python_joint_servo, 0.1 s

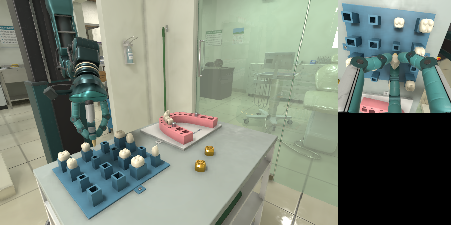R joints 15 -2 113 -14 -67 -167, 425 -134 110, 5 -11 -99, -87 49 -10, 12, tips 0 -14 151, 13 8 152, -12 7 152. Torso joints 825. Base. Camera 875 -359 321, -58 75 -32, 79 61 -2
arm.servo_j([0.265, -0.034, 1.964, -0.251, -1.167, -2.909])
arm.gripper.move(0.012)
arm.move_thumb(0.000, -0.014, 0.151)
arm.move_index(0.013, 0.008, 0.152)
arm.move_middle(-0.012, 0.007, 0.152)
torso.move(0.825)
base.move(0.000, 0.000, 0.000)

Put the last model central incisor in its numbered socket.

arm.servo_j([0.151, -0.027, 2.073, -0.327, -1.318, -2.835])
arm.gripper.move(0.000)
arm.move_thumb(0.000, -0.003, 0.146)
arm.move_index(-0.002, -0.001, 0.143)
arm.move_middle(0.003, -0.001, 0.143)
